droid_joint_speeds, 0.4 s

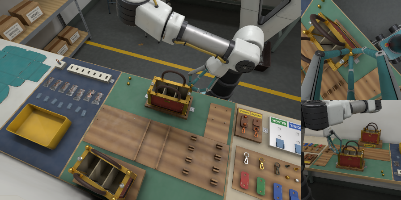R joints 94 30 -106 128 -97 101 164, 307 -150 137, 6 -40 -91, -40 83 -39, 11, tips 0 -11 199, 10 5 198, -11 7 199. Torso joints 392. Base. Camera 773 -84 740, -44 -28 -86, -49 87 -4

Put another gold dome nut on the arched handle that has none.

[0.01, 0.00, 0.00, 0.01, 0.00, 0.00, 0.04, 1.00, 0.000, 0.000, 0.000, 0.000, 0.000, 0.000, 0.000, -0.006, -0.001, 0.000, 0.000, 0.000, 0.000]
